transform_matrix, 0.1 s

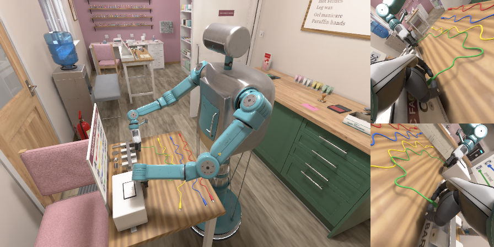R 504 -185 859, 4 0 -100, 7 100 0, 5, tips 18 33 106, 19 61 107, 7 45 63. L 503 91 859, 0 0 -100, 2 100 0, 5, tips 18 -32 105, 19 -61 107, 6 -45 63. Base. Camera 518 741 1640, -28 -79 -55, -94 33 0
right matrix: -0.997 0.071 0.037 0.504 0.071 0.997 0.002 -0.185 -0.037 0.005 -0.999 0.859; gripper: 0.005; thumb: 0.018 0.033 0.106; index: 0.019 0.061 0.107; middle: 0.007 0.045 0.063
left matrix: -1.000 0.022 0.002 0.503 0.022 1.000 -0.001 0.091 -0.002 -0.001 -1.000 0.859; gripper: 0.005; thumb: 0.018 -0.032 0.105; index: 0.019 -0.061 0.107; middle: 0.006 -0.045 0.063
base: 0.000 0.000 0.000

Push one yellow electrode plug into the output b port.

right matrix: -0.992 0.120 0.037 0.499 0.120 0.993 0.000 -0.185 -0.037 0.005 -0.999 0.867; thumb: 0.017 0.032 0.106; index: 0.019 0.062 0.107; middle: 0.007 0.044 0.069
left matrix: -1.000 -0.022 0.002 0.499 -0.022 1.000 -0.001 0.092 -0.002 -0.001 -1.000 0.868; gripper: 0.006; thumb: 0.018 -0.032 0.106; index: 0.018 -0.062 0.108; middle: 0.006 -0.044 0.069
